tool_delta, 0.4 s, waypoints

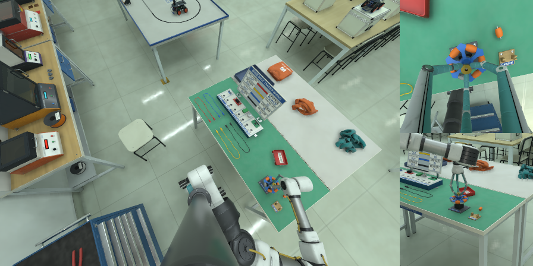R 550 1070 4, 0 100 0, -24 0 -97, 21, tips 0 -17 198, 15 8 199, -15 9 198. Base. Camera 1184, 0 93 37, 100 0 0

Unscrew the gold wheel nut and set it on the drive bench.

R500499490500500499485t500515495i479487491m519486492 B500500500
